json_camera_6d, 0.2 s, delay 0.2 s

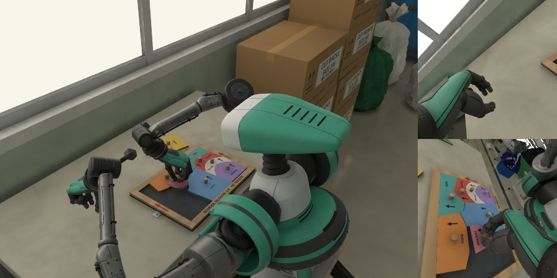R -105 131 1295, 0 83 56, 96 -16 24, 6, tips 14 37 124, 25 57 125, 6 59 125, -10 42 57, -22 41 52. L -329 189 1079, -2 83 55, 81 34 -48, 22, tips 15 -29 125, 24 -66 126, 6 -66 125, -10 -40 66, -22 -39 60. Base. Camera 891, 1 -83 -55
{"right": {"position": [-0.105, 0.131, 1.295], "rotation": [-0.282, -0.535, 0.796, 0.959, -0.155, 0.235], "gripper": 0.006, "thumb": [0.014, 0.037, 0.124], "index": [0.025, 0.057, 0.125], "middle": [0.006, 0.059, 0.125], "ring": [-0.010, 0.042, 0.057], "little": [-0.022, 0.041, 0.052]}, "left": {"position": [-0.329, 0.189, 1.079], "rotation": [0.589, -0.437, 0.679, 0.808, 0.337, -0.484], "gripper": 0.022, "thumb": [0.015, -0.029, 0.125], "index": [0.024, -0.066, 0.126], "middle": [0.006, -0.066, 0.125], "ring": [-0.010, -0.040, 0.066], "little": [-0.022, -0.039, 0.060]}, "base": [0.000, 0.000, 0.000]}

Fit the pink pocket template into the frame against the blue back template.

{"right": {"position": [-0.108, 0.144, 1.298], "rotation": [-0.250, -0.535, 0.807, 0.968, -0.133, 0.212], "gripper": 0.000, "thumb": [0.016, 0.044, 0.122], "index": [0.023, 0.053, 0.124], "middle": [0.006, 0.056, 0.124], "ring": [-0.010, 0.042, 0.057], "little": [-0.022, 0.041, 0.052]}, "left": {"position": [-0.328, 0.189, 1.079], "rotation": [0.589, -0.438, 0.679, 0.808, 0.336, -0.484], "gripper": 0.022, "thumb": [0.015, -0.029, 0.125], "index": [0.024, -0.066, 0.126], "middle": [0.006, -0.066, 0.125], "ring": [-0.010, -0.040, 0.066], "little": [-0.021, -0.039, 0.059]}, "base": [0.000, 0.000, 0.000]}
